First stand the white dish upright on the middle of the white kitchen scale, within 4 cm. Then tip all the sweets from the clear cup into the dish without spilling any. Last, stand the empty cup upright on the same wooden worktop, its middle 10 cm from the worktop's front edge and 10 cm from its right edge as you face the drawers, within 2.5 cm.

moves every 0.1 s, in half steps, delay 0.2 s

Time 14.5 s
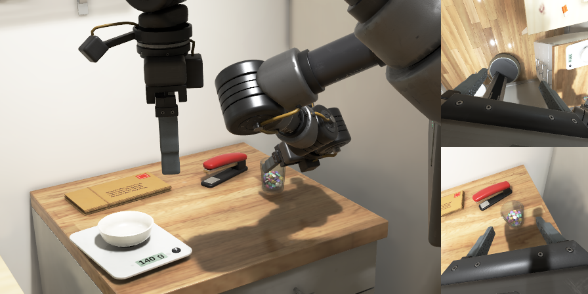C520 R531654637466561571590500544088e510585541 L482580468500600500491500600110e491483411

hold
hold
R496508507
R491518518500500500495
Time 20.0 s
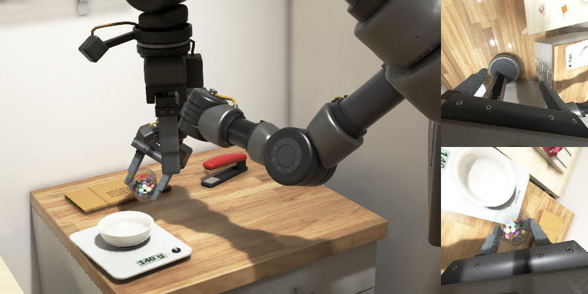C520 R452652601457590497412459526056e529610550 L482580468500600500491500600110e491483411

R471500479507474490500
R478500486504480493500
R488498492502488497500
hold
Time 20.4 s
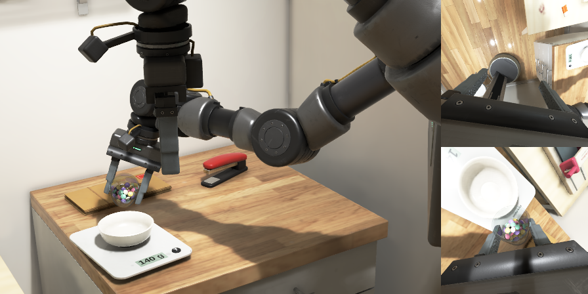C520 R444653596467594495406467505056e525604553 L482580468500600500491500600110e491483411

hold
R501500498
hold
hold
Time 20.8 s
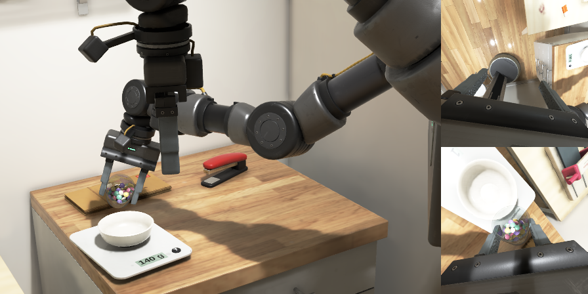C520 R443653595468594494405468501056e524603554 L482580468500600500491500600110e491483411

R485500493509476504500
R470500483517450506500
R461498475524430511500
R463496469525424516500
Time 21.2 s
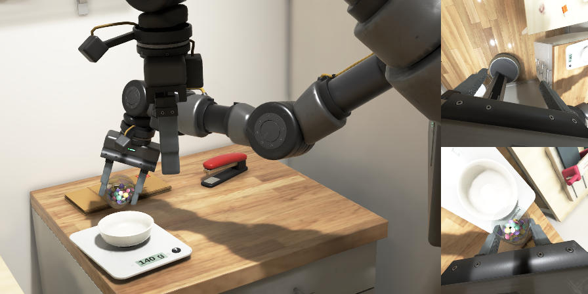C520 R442653594467594494406467490056e523602554 L482580468500600500491500600110e491483411

R468496465525428524500
R477496466523436527500
R486496470520446527500
R490494475518456528500
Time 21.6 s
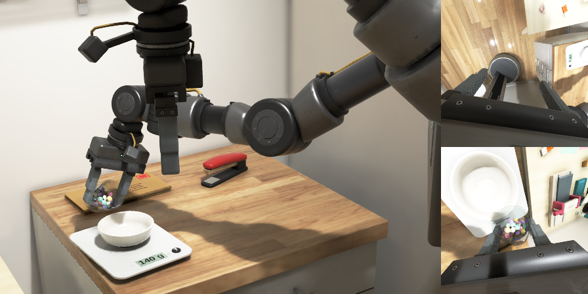C520 R434653588459591492428463442056e524604552 L482580468501600500491500600110e491483411

R494496477515464529500
R496496481514468530500
R499496483512472529500
R500494486509478530500
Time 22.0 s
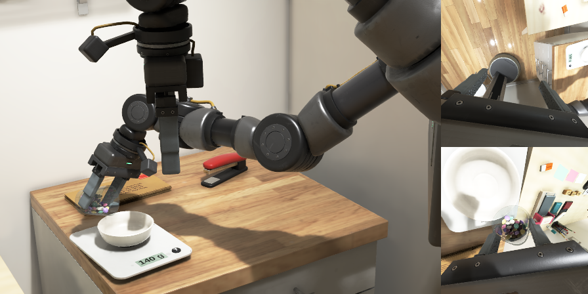C520 R433652583445583488457460419056e528610547 L482580468500600500491500600110e491483411

R503494488508482529500
R503494488507484526500e515518491
R504494491506486523500e514516497
R504494493505488522500e509512497
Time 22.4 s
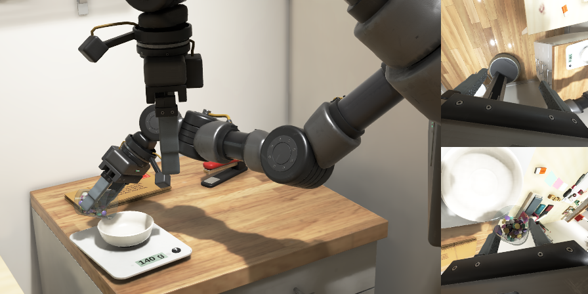C520 R433651580431571484478459411056e531614544 L482580468500600500491500600110e491483411

R504494493503490521500
R504494493503492521500
R506494494503492521500
R506494494503492521500
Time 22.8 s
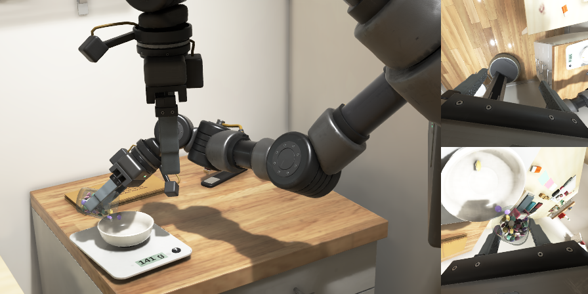C520 R433650579423561481491460409056e533616543 L482580468500600500491500600110e491484411

R508492495501492520500
R508494495501494520500
R509494497501494520500
R508494495503496521500
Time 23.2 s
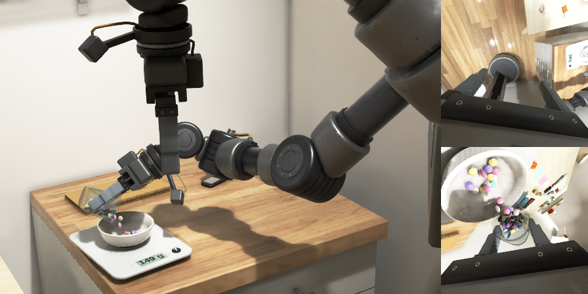C520 R434649578417551478501461408056e534617543 L482580468500600500491500600110e491484411

R509494497501496520500
R509494497501496520500
R508492498501496520500
R508490498501498520500
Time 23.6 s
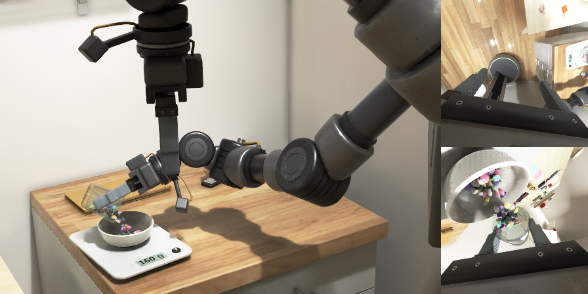C520 R436648577411540476509463407056e537619543 L482580468500600500491500600110e491484411

R508490498502498518500
R507492500502498516500
R506494499501500510500
R503498499500500504500
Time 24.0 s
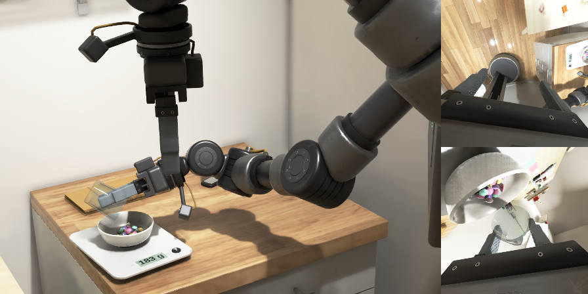C520 R438646577407526474516467407056e539621545 L482580468500600500491500600110e491484411

hold
hold
hold
hold
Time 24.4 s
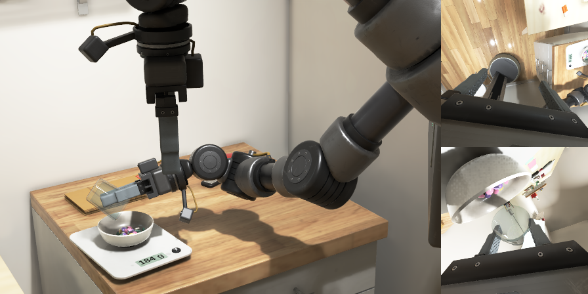C520 R438645577406523474517467407055e539621545 L482580468500600500491500600110e491484411

R498498503498504489490
R496498507495510478490
R495498511493516460490
R497500515489524447500e472486458
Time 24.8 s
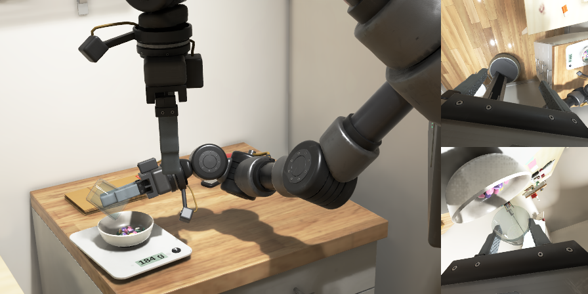C520 R438645577407527476514465407055e538621543 L482580468500600500491500600110e491484411

R510498525482532443500e473484461
R525500535475540446500
R545502548471548453500
R560506558465554458500
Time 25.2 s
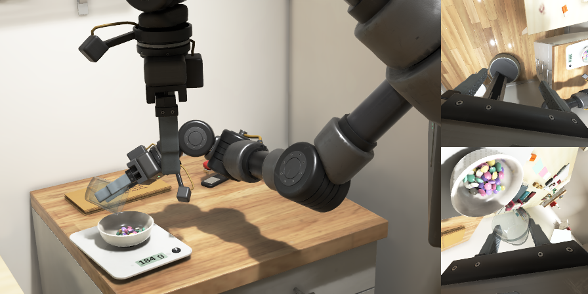C520 R439645581418556487485456411055e534618536 L482580468500600500491500600110e491484411

R572510566462558466500
R577510569464560472508
R584512569463562476500
R587514568464564479500
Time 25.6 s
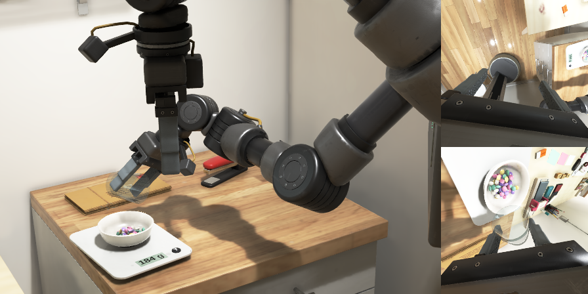C520 R449646591432573497447448433055e535619536 L482580468500600500491500600110e491484411

R590514570461566482500
R591512566462566485500
R594512561462566489500
R596510555461566494500
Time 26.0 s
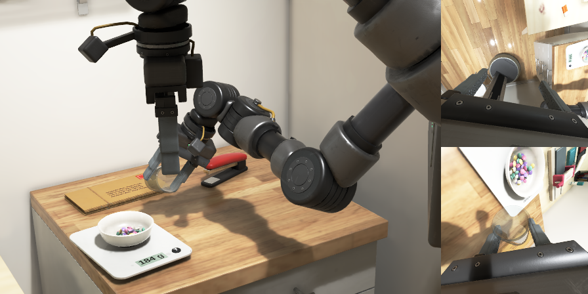C520 R468649607445584504417446484055e540622542 L482580468500600500491500600110e491484411

R595508548462568499500
R597508541462568504500
R595508533465566510500
R597506527467566514500
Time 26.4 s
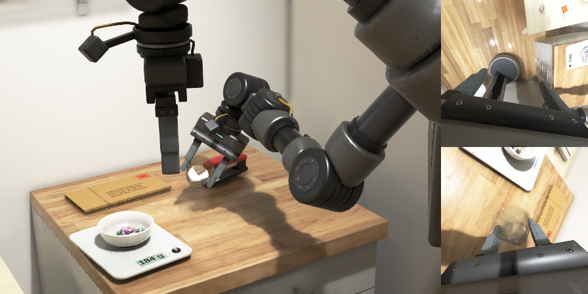C520 R487651617450586506421452538055e543624544 L482580468500600500491500600110e491484411

R595504519467566517500
R596502514469566523500
R594500509473566528500
R595500504476568530500
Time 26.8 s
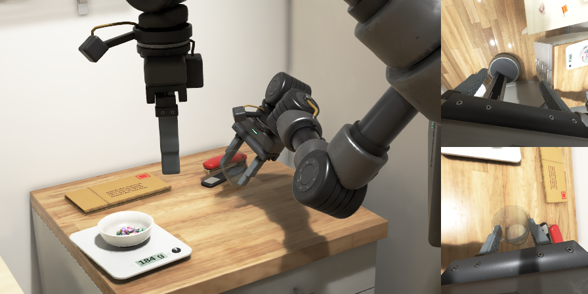C520 R504652622445583509448458574055e543624542 L482580468500600500491500600110e491484411

R594502502476566530500
R595504500477566532500e443450506
R593508496478566531500e443444522
R586514492477562528500
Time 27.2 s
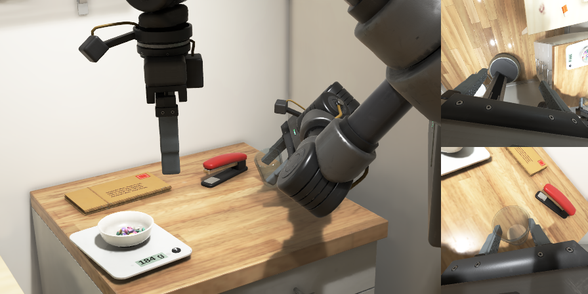C520 R523652623436573522496468595055e535619538 L482580468500600500491500600110e491484411

R574522486479554525500
R557528478483544522500
R540538468486534517500
R523544465490524512500
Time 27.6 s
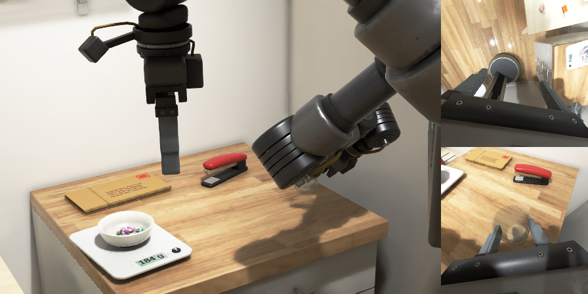C520 R541654622434564540541486590055e525608544 L482580468500600500491500600110e491484411

R511540469493516507500
R505530477494510506500
R501522487
R502518494
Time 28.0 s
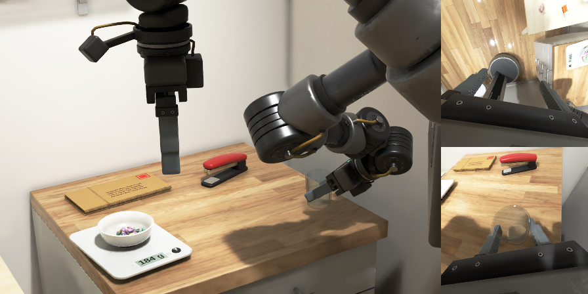C520 R546663615436560549560499580055e522600553 L482580468500600500491500600110e491484411

R500510500
R500504500
hold
hold
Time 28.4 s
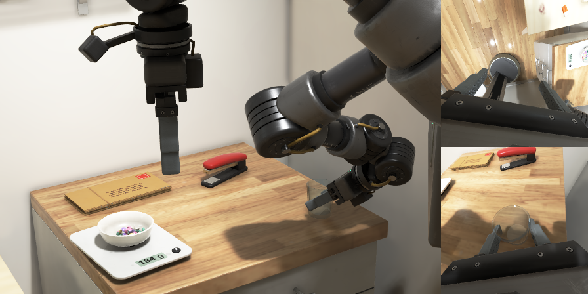C520 R547666614436560548561500580055e522600555 L482580468500600500491500600110e491484411

R500502500500500500521
hold
hold
hold
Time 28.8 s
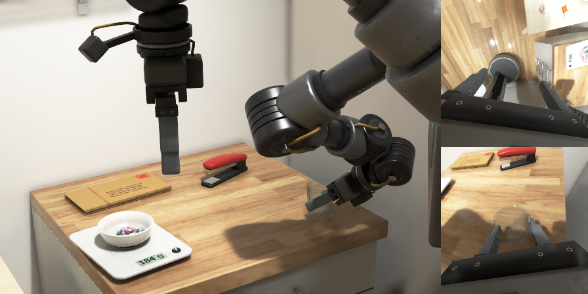C520 R547666614437560549561500580064e522600555 L482580468500600500491500600110e491484411

hold
hold
R501492498500500500509
R506482494
R513464492500500500516
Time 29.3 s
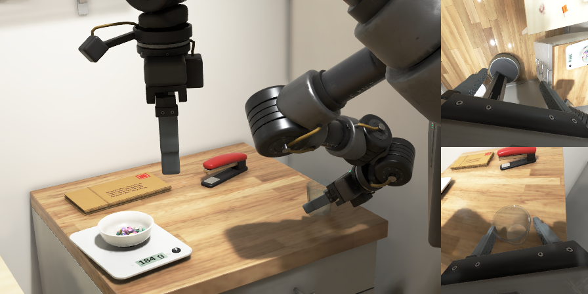C520 R547665614436560548561500580076e522600555 L482580468500600500491500600110e491484411

R516444489
R515426488500500500503
R510412492e500516452
R503414495
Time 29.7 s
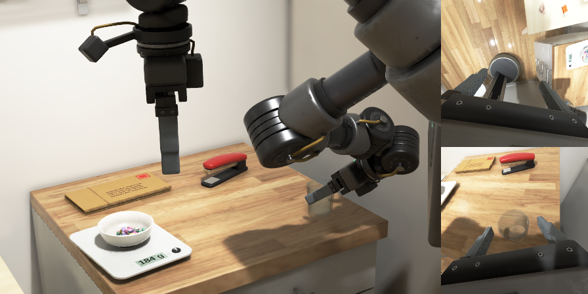C520 R549658612437560548561500580094e522602549 L482580468500600500491500600110e491484411

R500426500
R499446502
R499462502
R500476500
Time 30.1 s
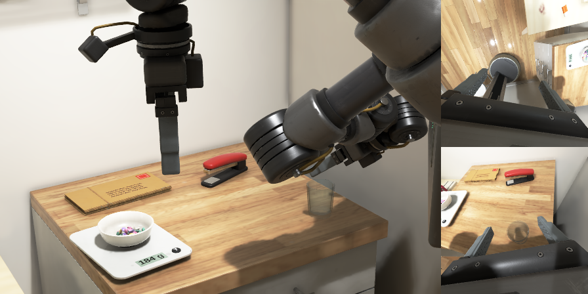C520 R550641611437561548561500580094e523606540 L482580468500600500491500600110e491484411

hold
hold
hold
hold
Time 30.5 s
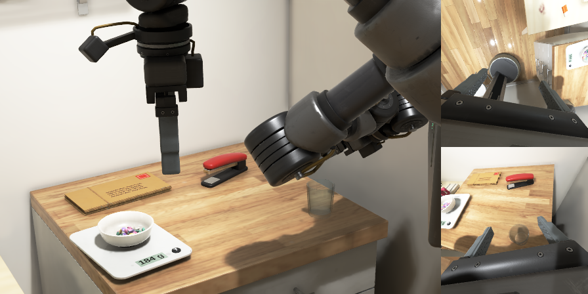C520 R550638611437560548561500580094e523606539 L482580468500600500491500600110e491484411

hold
hold
hold
hold
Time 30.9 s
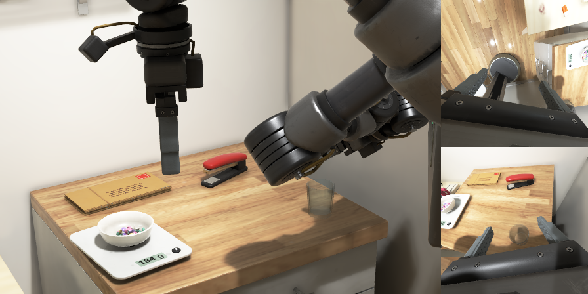C520 R550638611437560548561500580094e523606539 L482580468500600500491500600110e491484411

hold
hold
hold
hold
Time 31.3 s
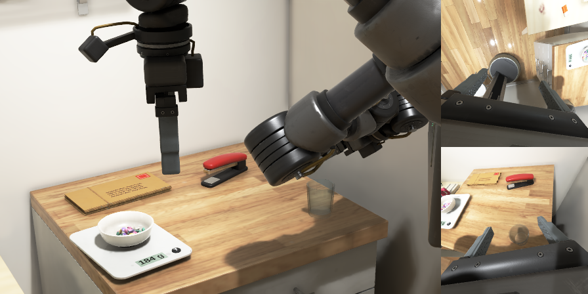C520 R550638611437560548561500580094e523606539 L482580468500600500491500600110e491484411

done
